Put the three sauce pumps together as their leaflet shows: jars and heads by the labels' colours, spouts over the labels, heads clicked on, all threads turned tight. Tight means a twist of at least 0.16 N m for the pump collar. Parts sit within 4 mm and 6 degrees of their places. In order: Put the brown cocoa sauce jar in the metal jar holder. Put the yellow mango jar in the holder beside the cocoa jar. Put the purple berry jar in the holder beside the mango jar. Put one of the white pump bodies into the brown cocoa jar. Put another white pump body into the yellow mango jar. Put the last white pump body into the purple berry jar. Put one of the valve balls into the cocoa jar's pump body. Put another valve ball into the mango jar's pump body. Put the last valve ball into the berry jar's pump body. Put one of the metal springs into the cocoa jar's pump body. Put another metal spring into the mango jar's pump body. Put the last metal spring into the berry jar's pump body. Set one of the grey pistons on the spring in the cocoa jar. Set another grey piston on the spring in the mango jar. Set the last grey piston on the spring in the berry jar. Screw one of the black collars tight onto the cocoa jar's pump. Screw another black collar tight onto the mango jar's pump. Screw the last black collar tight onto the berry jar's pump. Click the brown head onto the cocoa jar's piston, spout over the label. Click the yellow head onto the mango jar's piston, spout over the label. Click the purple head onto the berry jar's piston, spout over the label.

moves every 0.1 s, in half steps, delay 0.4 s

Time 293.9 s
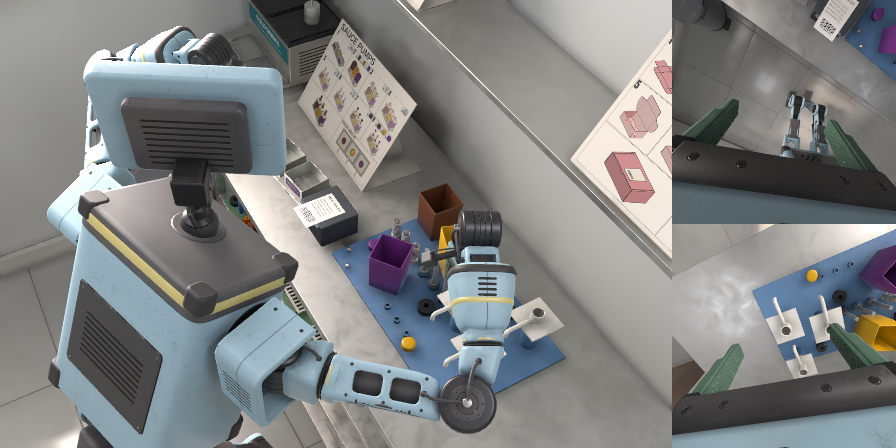C549 R566815481500600500464500593110e559794412 L437793573500600500574500433110e374775599

B528537558
B527536556
B525535553
B523533550
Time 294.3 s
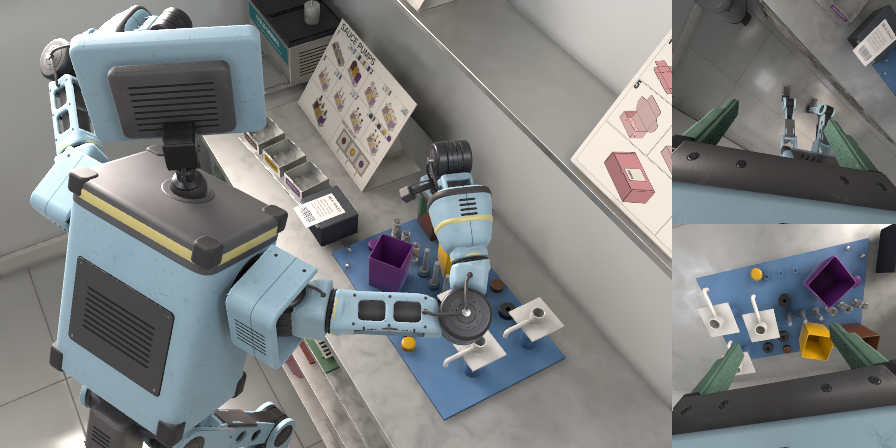C549 R556815526500600500448500586110e561794457 L413794594500600500585500447110e346775608

B522529545
B519525540
B516521534
B513517527
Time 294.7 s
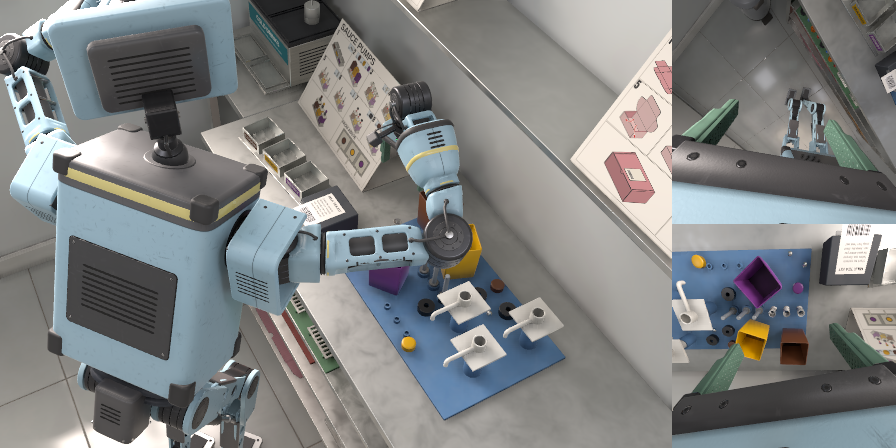C549 R537815572500600500433500574110e553794510 L383794612500600500593500464110e312775613

B510512519
B507508512
hold
hold
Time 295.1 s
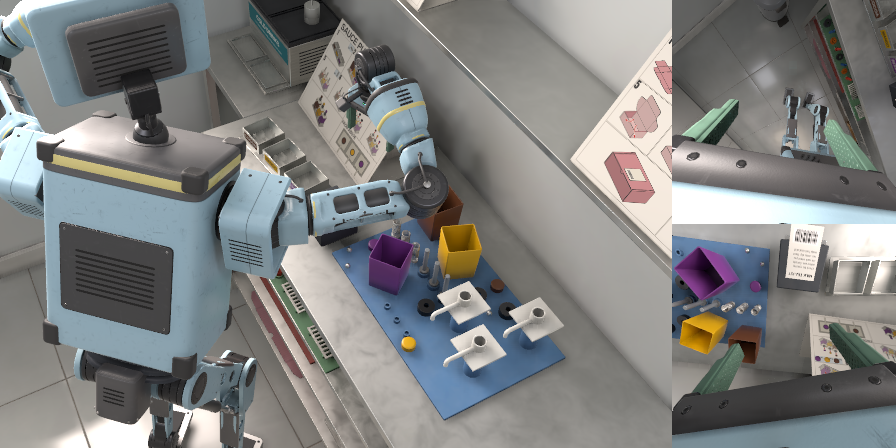C549 R522815596500600500425500567110e547794531 L365794619500600500597499474110e298775612

hold
hold
hold
hold
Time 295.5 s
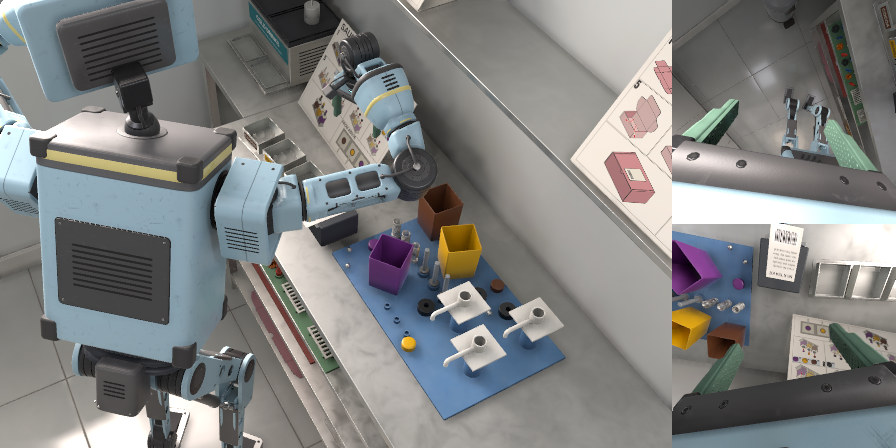C549 R516815605500600500423500563110e543794541 L358794621501600500598499478110e291775612

hold
hold
R525512491500506500496e506494473
R553526482500512500500e509496453
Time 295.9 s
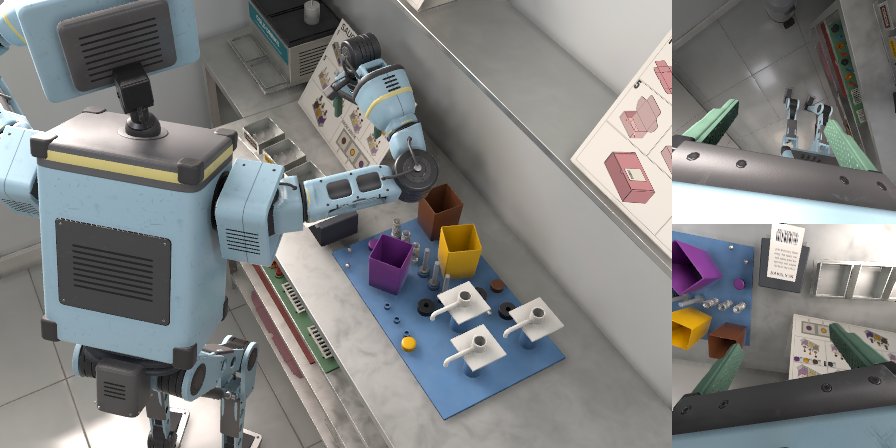C549 R516815604500600500423500564110e544794541 L359793621500600500598500478110e291775612

R574536475500518500500
R586544471500520500500
R591548467500522500500
R591548467501522498500
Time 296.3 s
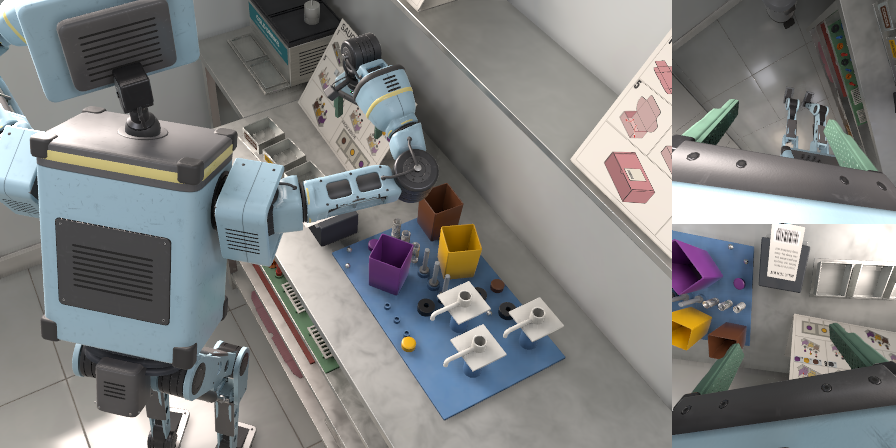C549 R518816603500600500424500565106e544794539 L358793621500600500598500478110e291775612

R593548468501522498500
R592550470500522500500
R588556469500522500500
R582562470499520497500
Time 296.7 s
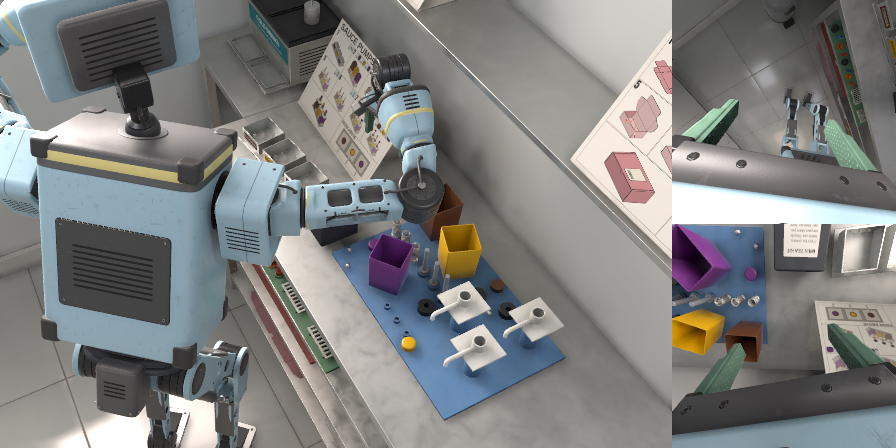C549 R536825597499600500434500575106e546796526 L359793621500600500598500478110e291775612

R575568473499518497500
R563572477501514498500
R542566484500510500500
R520552492
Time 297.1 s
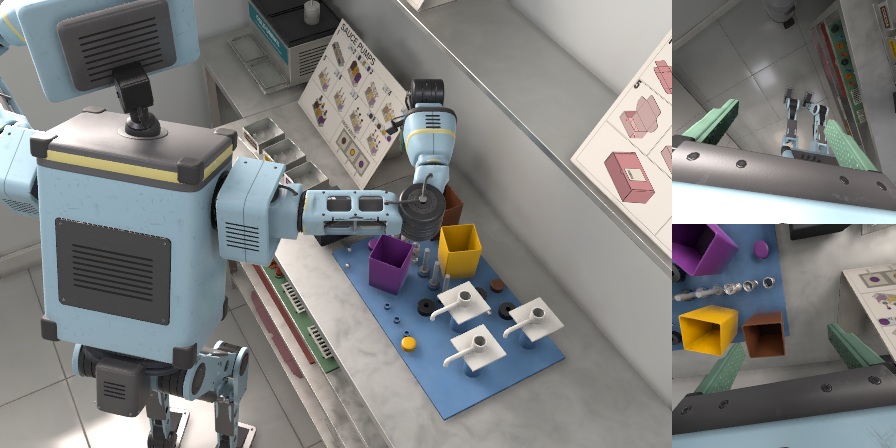C549 R556837591499600500448500585106e546797517 L358793621500600500598500478110e291775612

R506530499
R500508500501500498500
hold
R500498500
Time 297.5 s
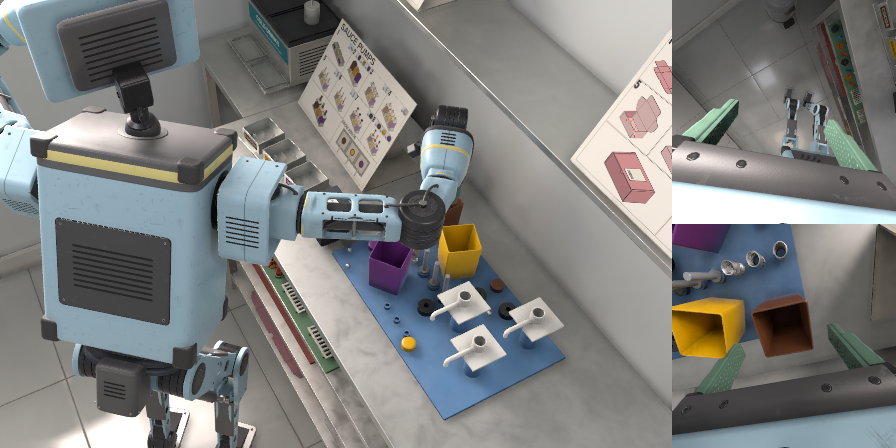C549 R570852586499600500458500591106e546798514 L359793621500600500598500478110e291775612

R502504501
R502526504
R503550507
R501556506
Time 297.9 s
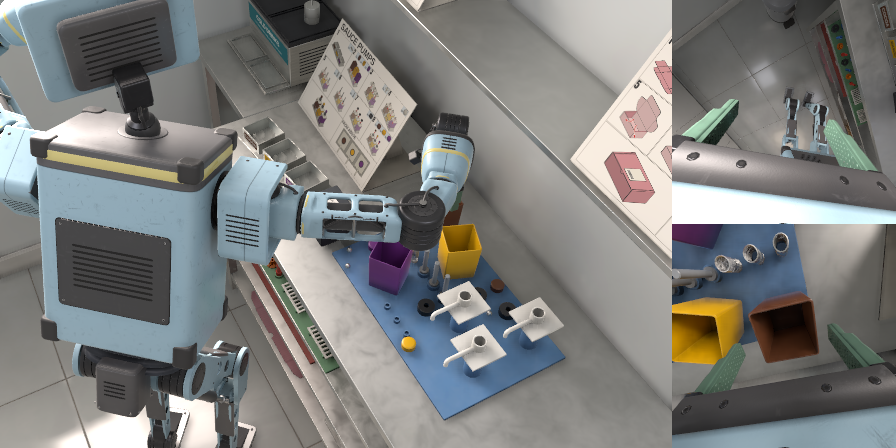C549 R571855586500600500458500591106e546799513 L358793621500600500598500478110e291775612

R502548501
R501526498
R500508500
hold
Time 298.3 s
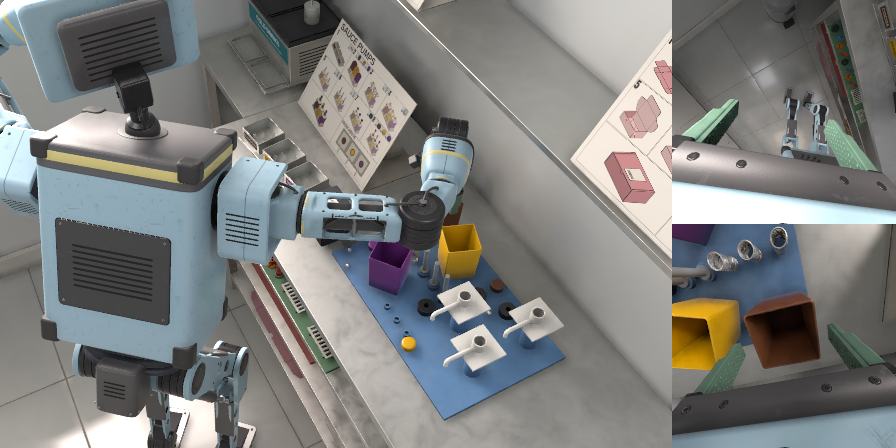C549 R571861587500600500458500591106e546800515 L358793621500600500598500478110e291775612

R500500500500500500460
R500500500500500500460
R500500500500500500460
R500500500500500500460
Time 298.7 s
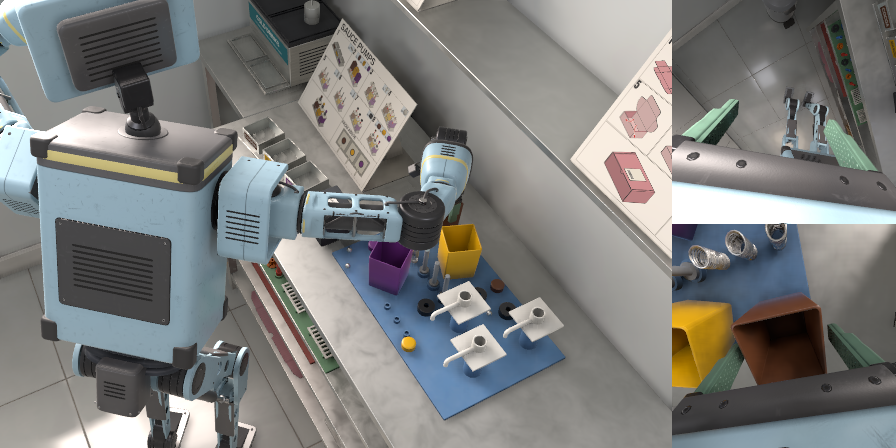C549 R571867587500600500458500591106e546801516 L358793621500600500598500478110e291775612

R500500500500500500490
R498500499500500500490
R498500499500500500490
R500500500
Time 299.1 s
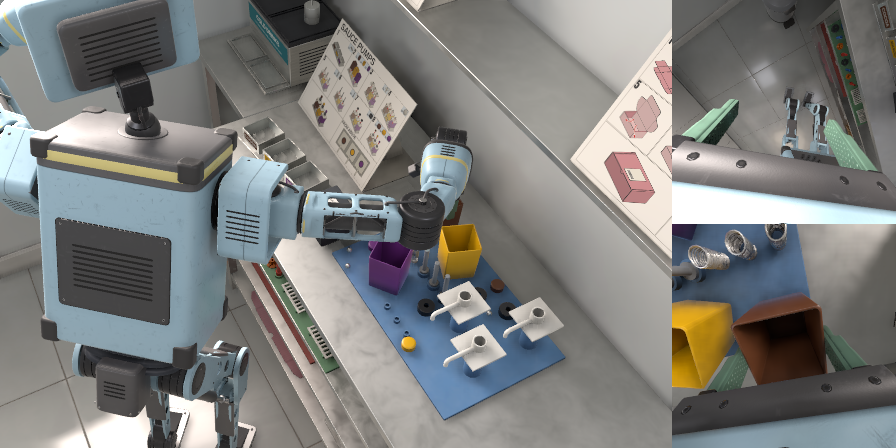C549 R571867587500600500458500591085e546801516 L358793621500600500598500478110e291775612

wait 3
R499470502
R496438502
R486412507
R471402512
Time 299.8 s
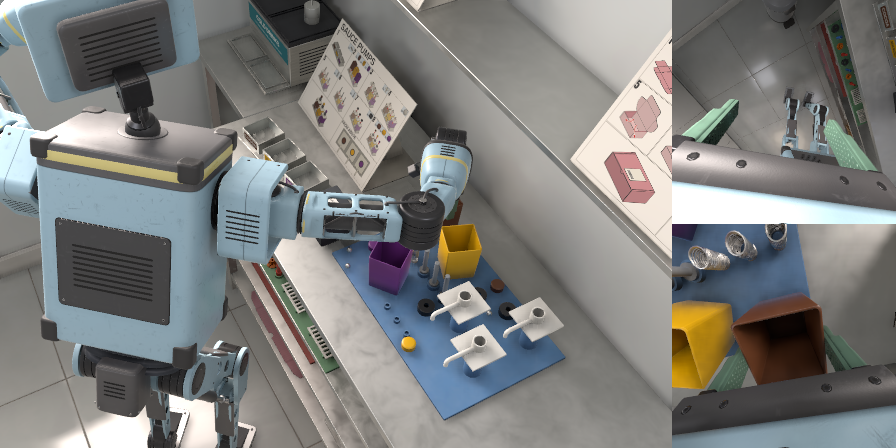C549 R571867587500600500458500591084e546801515 L358793621500600500598500478110e291775612

R451406520
R432418530500498500500
R418436537500496500500
R409452540499496502500e503492535
